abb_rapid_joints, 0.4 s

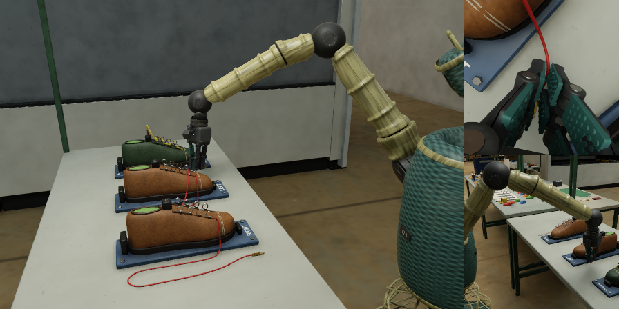R joints 149 15 -4 87 -5 -56 -48, 815 -383 886, 9 11 -99, 63 -78 -3, 6. Torso joints 367. Camera 767 969 1426, -6 -94 -35, -100 7 -1
MoveAbsJ [148.6,15.2,-3.9,87.3,-4.7,-56.1,-48.3], vmax, fine, tool0;
g_MoveTo 6.1;
Set_torso [366.7];

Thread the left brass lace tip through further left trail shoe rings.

MoveAbsJ [147.8,9.0,-8.4,82.8,4.9,-56.5,-25.6], vmax, fine, tool0;
g_MoveTo 0.0;
